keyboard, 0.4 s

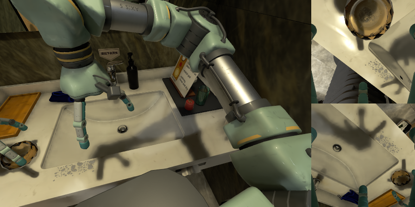R -143 264 243, 1 100 0, -92 0 -40, 142, tips 0 -82 147, 71 41 147, -71 41 147. L -447 380 211, 1 100 0, -7 0 100, 142, tips 0 82 147, 71 -41 147, -71 -41 147. Base. Head -24 42. Camera 494, 0 67 74, 100 -1 0

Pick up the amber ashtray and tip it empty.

R> d1 L> d1 r1 B 21 33 -1.4
